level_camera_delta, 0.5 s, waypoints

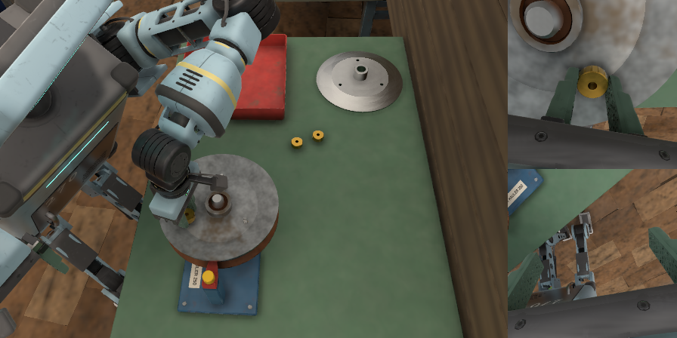R -330 527 143, 0 100 0, -49 0 -87, 110. L -178 729 374, -1 100 0, -33 0 -95, 29. Base. Camera 882, -5 84 55, 100 6 0

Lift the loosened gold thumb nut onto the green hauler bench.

R501500500 L503498501501398498471 B500500500
